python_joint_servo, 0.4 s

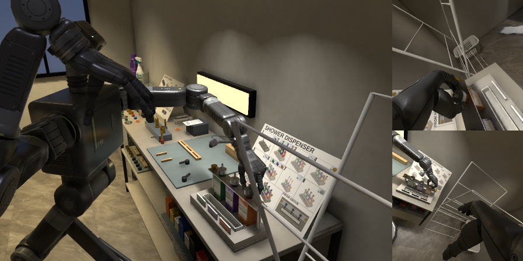R joints 110 67 -40 102 -75 116 -162, 322 -344 548, 0 0 -100, 89 45 0, 96, tips 15 -12 123, 21 106 124, 4 106 125, -13 107 122, -28 104 102. L joints 89 26 -95 81 81 -47 11, 573 28 168, 0 1 -100, -68 73 0, 28, tips 16 -26 124, 24 -68 125, 6 -69 125, -10 -42 56, -22 -42 51. Torso joints 301. Base. Camera 596 -845 736, -21 90 -37, 98 22 -2
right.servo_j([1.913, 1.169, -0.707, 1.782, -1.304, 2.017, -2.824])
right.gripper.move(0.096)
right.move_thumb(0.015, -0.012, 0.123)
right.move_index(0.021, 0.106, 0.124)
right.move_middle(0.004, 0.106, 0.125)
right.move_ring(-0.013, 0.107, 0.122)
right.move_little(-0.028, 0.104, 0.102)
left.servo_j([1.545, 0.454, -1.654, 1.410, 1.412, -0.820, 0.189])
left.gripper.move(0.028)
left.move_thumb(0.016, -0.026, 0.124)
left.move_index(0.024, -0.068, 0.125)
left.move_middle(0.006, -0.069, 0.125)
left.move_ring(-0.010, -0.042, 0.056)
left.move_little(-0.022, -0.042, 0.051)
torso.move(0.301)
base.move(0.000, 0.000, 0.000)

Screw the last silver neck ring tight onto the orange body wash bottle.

right.servo_j([1.914, 1.168, -0.707, 1.779, -1.304, 2.018, -2.826])
left.servo_j([1.427, 0.340, -1.410, 1.054, 1.842, -1.118, -0.861])
left.gripper.move(0.013)
left.move_thumb(0.016, -0.046, 0.118)
left.move_index(0.022, -0.059, 0.123)
left.move_middle(0.006, -0.058, 0.122)
left.move_ring(-0.011, -0.042, 0.056)
